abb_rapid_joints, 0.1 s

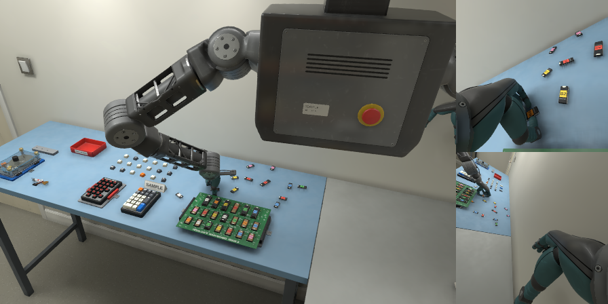R joints -5 127 -36 128 3 17 76, 353 -381 308, 1 -1 -100, 64 77 0, 96, tips 15 -12 123, 21 106 124, 4 106 125, -13 107 122. L joints -32 56 -29 110 -22 -42 90, 274 355 -4, 0 0 -100, -97 -25 0, 12, tips 18 -28 106, 17 -66 107, 6 -44 74, -10 -40 66. Torso joints 577. Base. Camera -721 81 803, 83 19 -52, 23 -97 1
T_ROB_R: MoveAbsJ [-5.3,127.4,-36.3,128.1,2.9,17.2,76.3], vmax, fine, tool0;
T_ROB_R: g_MoveTo 96.0;
T_ROB_R: Set_thumb [14.9,-12.0,123.1];
T_ROB_R: Set_index [21.1,105.6,124.2];
T_ROB_R: Set_middle [4.0,106.3,125.3];
T_ROB_R: Set_ring [-12.5,106.7,121.6];
T_ROB_L: MoveAbsJ [-31.8,56.4,-29.1,109.8,-21.7,-41.8,90.1], vmax, fine, tool0;
T_ROB_L: g_MoveTo 12.3;
T_ROB_L: Set_thumb [17.5,-27.8,106.5];
T_ROB_L: Set_index [17.5,-66.3,107.5];
T_ROB_L: Set_middle [6.5,-43.9,74.0];
T_ROB_L: Set_ring [-10.2,-40.4,66.3];
Set_torso [577.0];
Set_base [0.0,0.0,0.0];

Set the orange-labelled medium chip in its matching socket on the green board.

T_ROB_L: g_MoveTo 5.6;
T_ROB_L: Set_thumb [17.5,-32.8,106.5];
T_ROB_L: Set_index [17.5,-61.3,107.5];
T_ROB_L: Set_middle [6.5,-43.9,73.5];
